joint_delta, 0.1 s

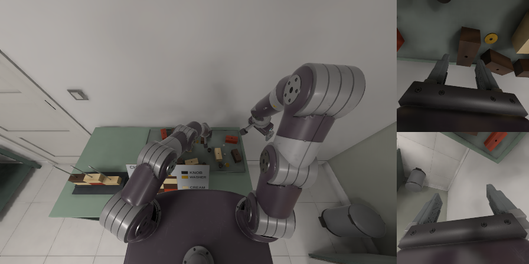R joints 8 32 -17 134 127 -22 -86, 438 -312 356, 23 -33 -91, 81 59 -1, 94. L joints -27 73 32 35 -31 17 47, 602 -49 82, 44 -5 -90, 13 99 0, 56. Torso joints 895. Base. Head 0 54. Camera 17 -2 941, 58 0 -81, 0 -100 0

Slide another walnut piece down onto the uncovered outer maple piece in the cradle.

R500500500500501500499500 L499499507494489500511500 B500500500 E501500
